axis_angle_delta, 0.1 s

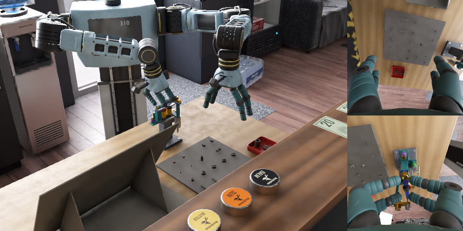R 353 139 976, -10 18 -98, -88 -48 0, 13, tips 19 -15 109, 19 14 109, -19 14 109, -19 -14 109. L 560 318 1060, 0 0 -100, -72 -69 0, 112, tips 18 66 131, 19 -66 131, -19 -66 131, -19 66 131. Base. Camera 1593 21 1639, -86 11 -49, 14 99 -3

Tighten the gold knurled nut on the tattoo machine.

right position: -0.9 -0.9 -0.1; rotation: 0.00 0.00 1.00 37.5; gripper: 1.2; thumb: 0.0 0.0 0.0; index: 0.0 0.0 0.0; middle: 0.0 0.0 0.0; ring: 0.0 0.0 0.0
left position: 0.0 0.0 0.0; rotation: -0.80 -0.18 -0.57 0.1; thumb: 0.0 0.0 0.0; index: 0.0 0.0 0.0; middle: 0.0 0.0 0.0; ring: 0.0 -0.1 0.0
